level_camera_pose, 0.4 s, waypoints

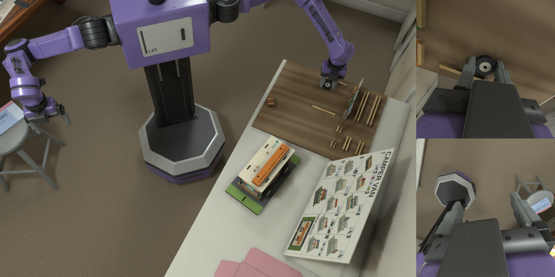R -567 1067 667, 0 100 0, -96 0 -27, 94. L 486 1275 986, 0 100 0, -98 0 22, 39. Base. Camera 1298, -2 87 49, 100 3 0
R358767417500600500404500473094 L622819496500600500402500522039 B500500500

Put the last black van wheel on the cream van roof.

L622817497501600500403501522029
